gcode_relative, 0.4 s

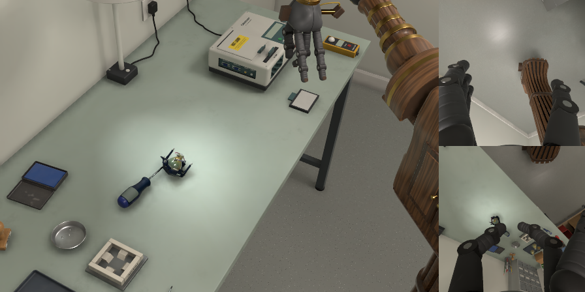R 325 -413 449, 11 4 -99, -5 100 4, 18, tips 0 -19 145, 23 102 130, 0 17 146, -23 102 130. L 435 370 328, 0 0 -100, 0 -100 0, 126, tips 0 76 145, 23 -74 147, 0 -74 147, -23 -74 147. Camera 821 561 1214, -22 -67 -70, -96 28 3

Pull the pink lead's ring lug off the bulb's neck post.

T1 G91 G1 X64.9 Y-38.9 Z-4.1 A1.7 B-6.9 C2.6 S18.5
